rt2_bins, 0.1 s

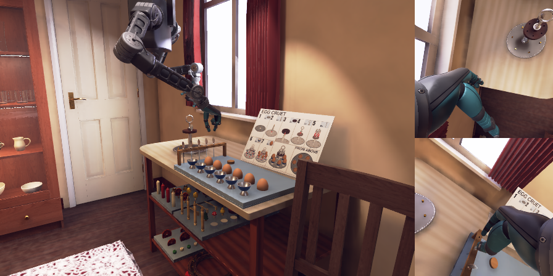R 366 -282 175, -1 0 -100, 78 63 0, 8, tips 15 30 124, 15 63 125, 6 44 74, -10 40 66. L 143 241 284, -69 11 -71, -71 5 70, 96, tips 15 12 123, 21 -106 124, 4 -106 125, -13 -107 122. Base. Camera 530 -1706 436, -13 97 -21, 99 13 -1

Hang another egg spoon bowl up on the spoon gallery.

0 129 125 124 128 128 129 234 128 128 128 128 128 128 128 128 128 128 128 128 128 128 128 128 128 128 0 128 128 128 128 128 128 128 128 128 128 128 128 128 128 128
